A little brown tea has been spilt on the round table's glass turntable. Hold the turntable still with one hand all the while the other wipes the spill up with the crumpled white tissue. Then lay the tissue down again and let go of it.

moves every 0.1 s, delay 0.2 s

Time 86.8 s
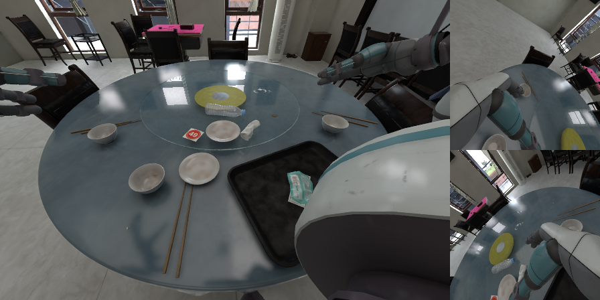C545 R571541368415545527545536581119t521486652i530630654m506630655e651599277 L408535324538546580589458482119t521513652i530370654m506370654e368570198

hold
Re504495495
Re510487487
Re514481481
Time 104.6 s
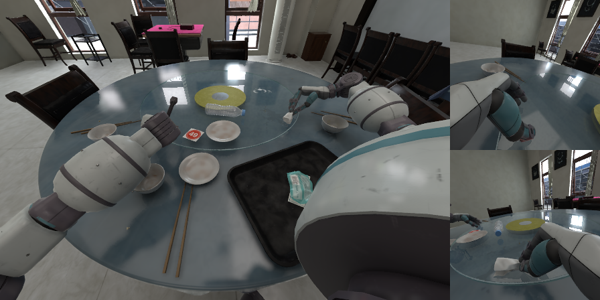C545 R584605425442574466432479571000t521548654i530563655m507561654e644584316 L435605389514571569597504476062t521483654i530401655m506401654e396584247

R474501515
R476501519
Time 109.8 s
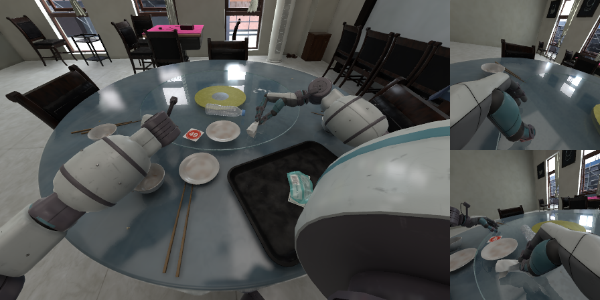C545 R538602397442573463430479568000t521549654i532562655m506561654e643597305 L435605389515570570597504476062t521483654i530401655m505401655e395584247

R499505501
Rt502518494
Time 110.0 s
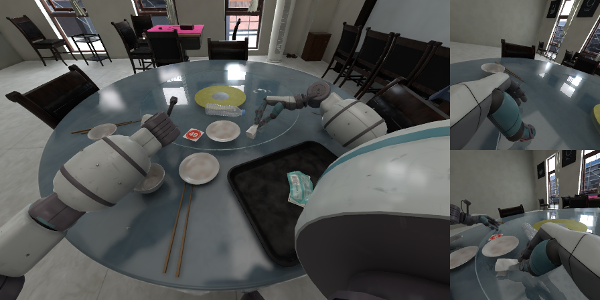C545 R537604396442572463430479568000t521549654i531562655m506561654e642598304 L435605389514570569597504476062t521483654i530401655m505401655e395584247

hold
R500501501
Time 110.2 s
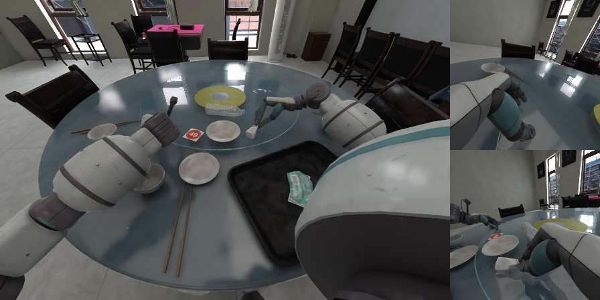C545 R537604396442572463430479568000t521548654i530562655m506561654e642598304 L435605389514570569597504476062t521483654i530401655m505401655e395584247

hold
hold
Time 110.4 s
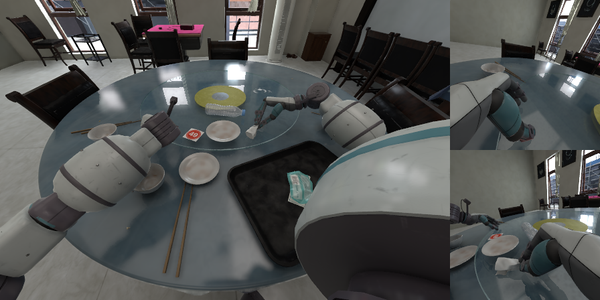C545 R537604396442572463430479568000t520548654i530562655m506561654e642598304 L435605389515570570597504476062t521483654i530401655m505401655e395584247

Lm499499501
R499500501t502514495i499493497m500500499
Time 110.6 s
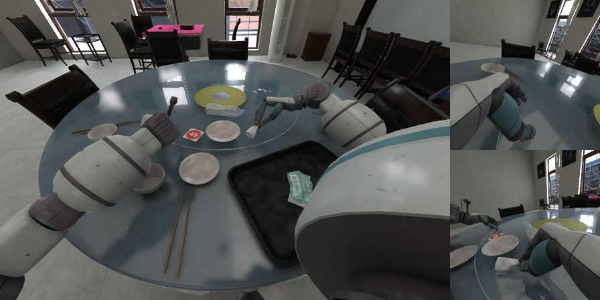C545 R537605396442572463430479568000t520548654i530562655m506561654e642598304 L435605389515570570597504476062t521483654i530401655m505401655e395584247

R499499501t501494499i500512502m499515501
R500498501t501473500i500534502m500535502
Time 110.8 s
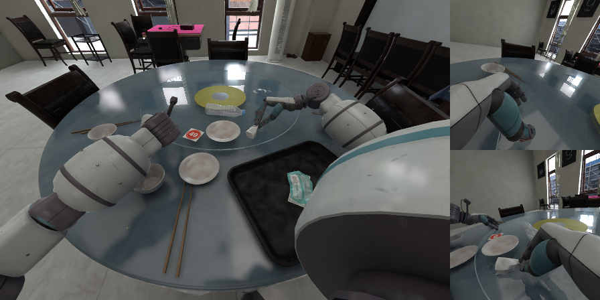C545 R538605396442572463430479568000t520548654i530562655m506561654e642598304 L435605389514570569597504476062t521483654i530401655m506401655e395584247

Rt502466499i500540500m500539501
Rt501470499i500532497 L500504501m498499500
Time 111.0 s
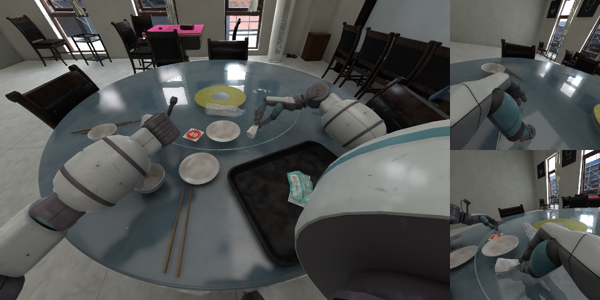C545 R537604396442572463430479568012t521542654i530572657m505576655e642598304 L435605389514570569597504476062t521483654i530401655m506401655e396584247

R499499501t500485499 L500499501
R499498501i500505499 L500491500
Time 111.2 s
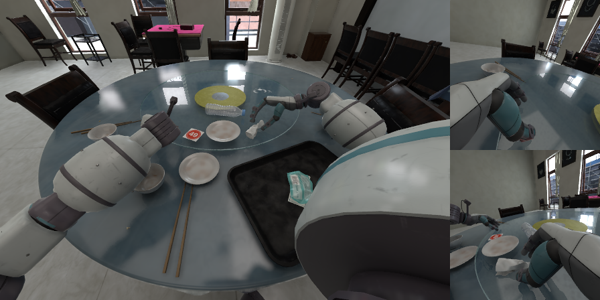C545 R538604396442572463430479568061t521518654i530598655m506600655e642598304 L435605389515571569597504476062t521483654i530401655m506401655e396584247

R500496500 L500480497e495489501
R501489498 L501471493m501500500e493484501
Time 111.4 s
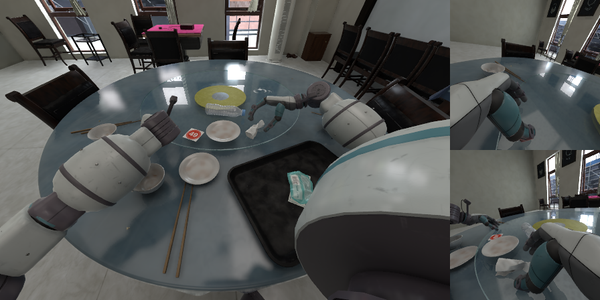C545 R538603396442572463430479568069t521513653i530603654m506603655e643598304 L435604389515571569597503476062t521483654i530401655m505400655e396584247

R501480496 L501465489e491483499
R501472493 L502465485e491485497
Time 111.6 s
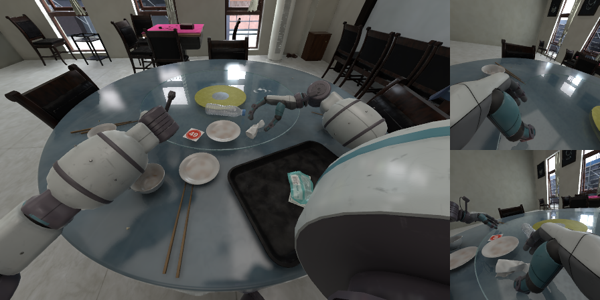C545 R538602396442572463430479568070t521512653i530603654m506603655e643597304 L436599388515571569597502476062t521483654i530401655m504400655e395582247

R503467490 L502466480m501501500e490486495
R505465485 L503470478e490489493
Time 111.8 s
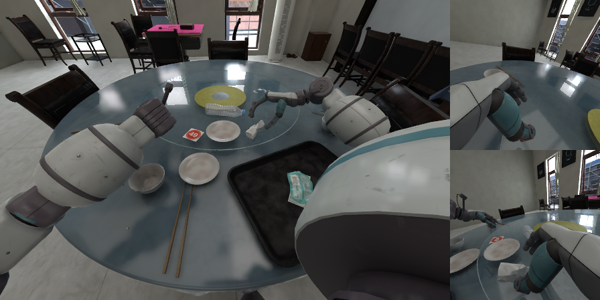C545 R538598395442572463430479568070t521512653i530603654m506603655e643596305 L436592385515571569597502476062t521483654i530401655m505400655e393579247

R506467480 L503473477e490490493
R507470478 L503479479e491492493
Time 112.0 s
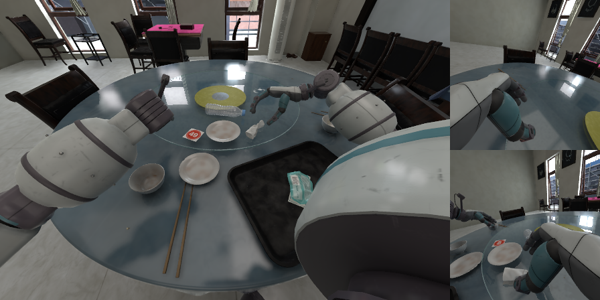C545 R539589392442572463430479568070t521512653i530603654m506603655e645594304 L437584380515571569597502476062t521483654i530401655m506401655e390575245

R507475478 L503485482
R506480480 L502489486
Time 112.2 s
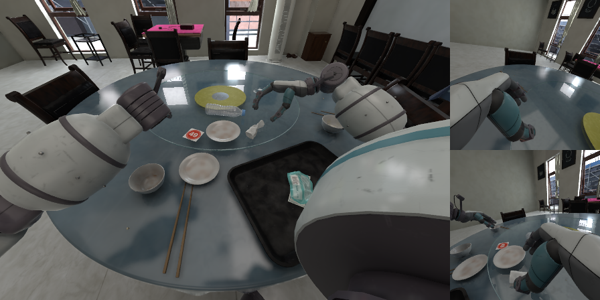C545 R540583389442573463430479568070t521512653i530603654m506603655e646594303 L437580376515571569597502476062t521483654i530401655m506401655e389573245

R506485483 L501493490
R505489486 L501496494
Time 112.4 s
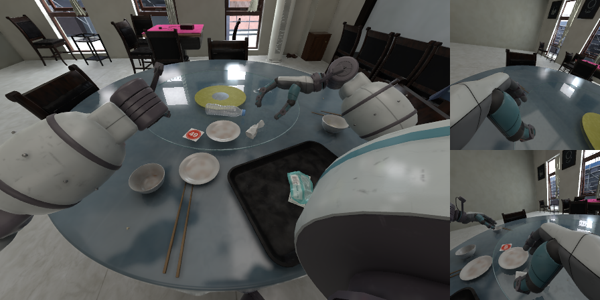C545 R542578384442572463430478569070t521512653i530603654m506603655e647593301 L438577372515571569597502476062t521483654i530401655m506401655e387572243

R503493490
R501496494
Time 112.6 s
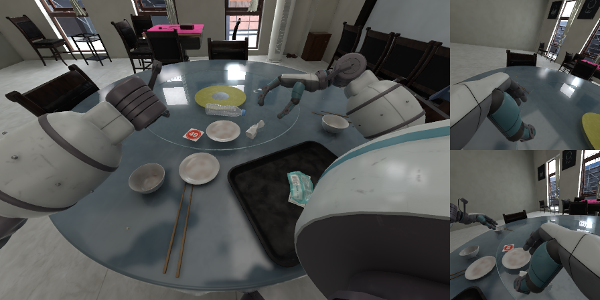C545 R543575381441572464431478569070t521512653i530603654m506603655e648594299 L438575371515571569597502476062t521483654i530401655m506401655e387572242

L500500501
hold
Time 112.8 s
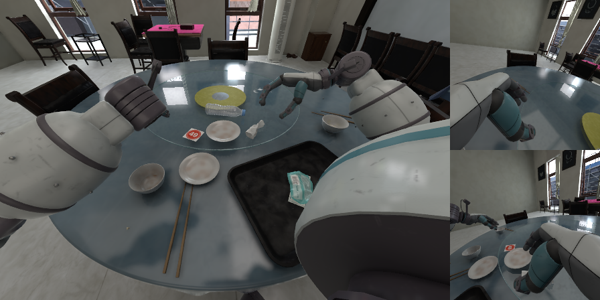C545 R543574379442572463430478568070t521512653i530603654m506603655e648594297 L438575370515571569597502476062t521483654i530401655m506401655e386572242

hold
hold
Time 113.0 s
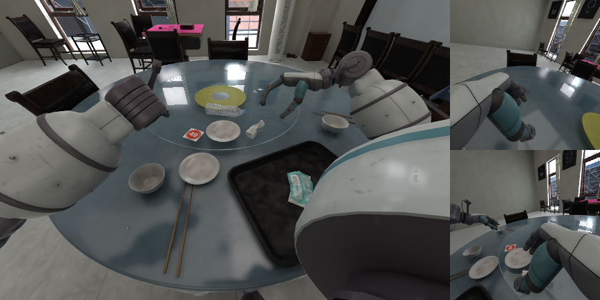C545 R543573378442572463430479568070t521512653i530603654m506603655e648594297 L438575370516571569597502476062t521483654i530401655m506401655e386572242

hold
R500500500
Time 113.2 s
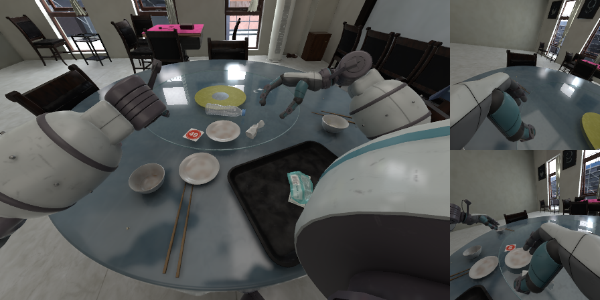C545 R543574378442572463430479568070t521512653i530603654m506603655e648594297 L438575370516571569597502476062t521483654i530401655m506401655e386572242

R501499499
hold
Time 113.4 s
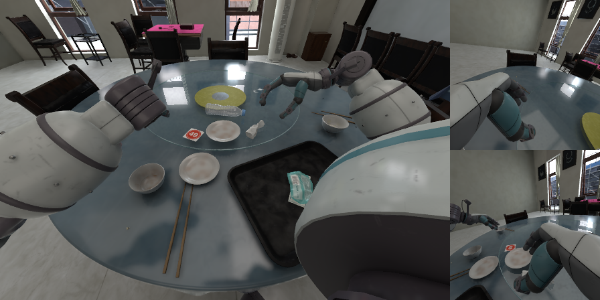C545 R543574378442572463430479568070t521512653i530603654m506603655e648594297 L438575370516571569597502476062t521483654i530401655m506401655e387572242

hold
hold
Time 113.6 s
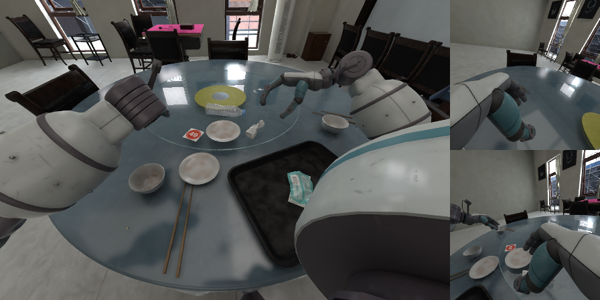C545 R544573378442572463430479568070t521512653i530603654m506603655e648594297 L438575370516571569597502476062t521483654i530401655m506401655e387572242

hold
hold
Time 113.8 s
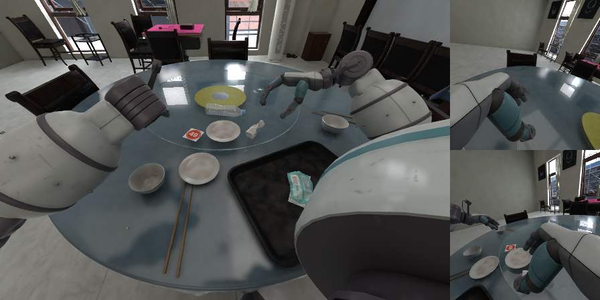C545 R544573378442572463430479568070t521512653i530603654m506603655e648594297 L438575370516571569597502476062t521483654i530401655m506401655e386572242

hold
hold
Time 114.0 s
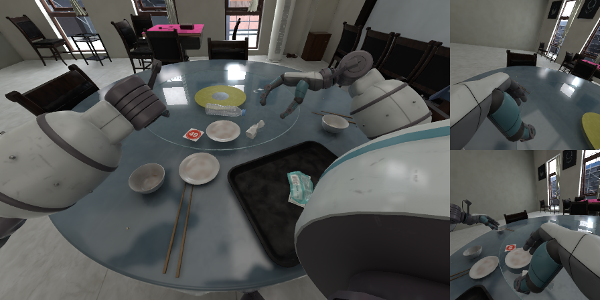C545 R544573378442572463430479568070t521512653i530603654m506603655e648594297 L438575370516571569597502476062t521483654i530401655m506401655e387572242

hold
hold
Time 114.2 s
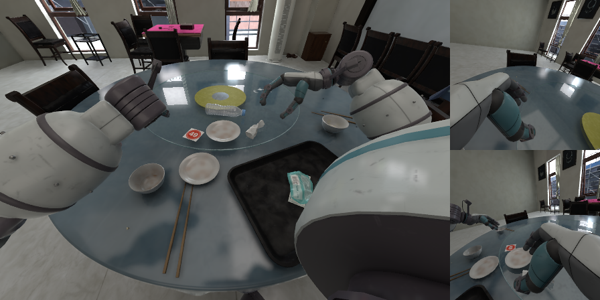C545 R544573378442572463430479568070t521512653i530603654m506603655e648594297 L438575370516571569597502476062t521483654i530401655m506401655e387572242

hold
hold
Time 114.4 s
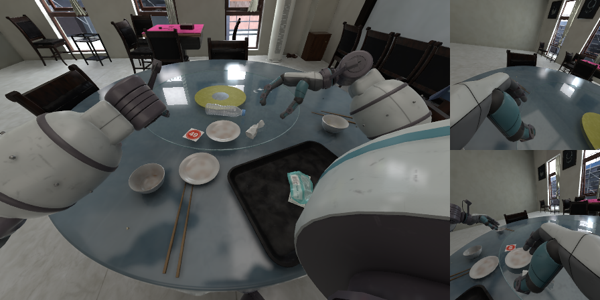C545 R544573378442572463430479568070t521512653i530603654m506603655e648594297 L438575370516571569597502476062t521483654i530401655m506401655e387572242

hold
hold
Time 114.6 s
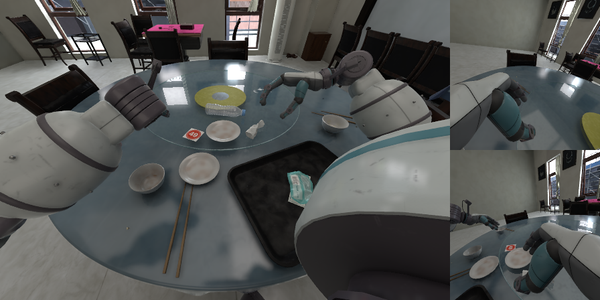C545 R544573378442572463430479568070t521512653i530603654m506603655e648594297 L438575370516571569597502476062t521483654i530401655m506401655e387572242

hold
hold
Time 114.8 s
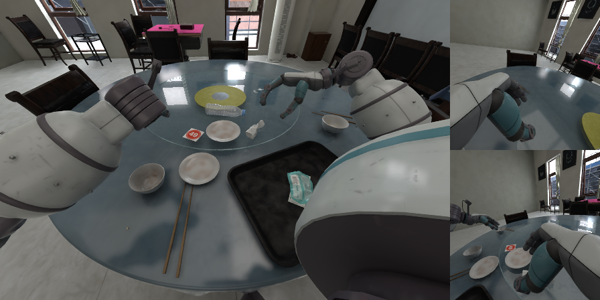C545 R544573378442572463430479568070t521512653i530603654m506603655e648594297 L438575370516571569597502476062t521483654i530401655m506401655e387572242

hold
hold
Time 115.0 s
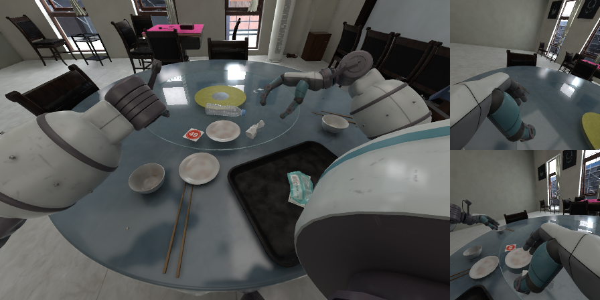C545 R544573378442572463430479568070t521512653i530603654m506603655e648594297 L438575370516571569597502476062t521483654i530401655m506401655e387572242

done
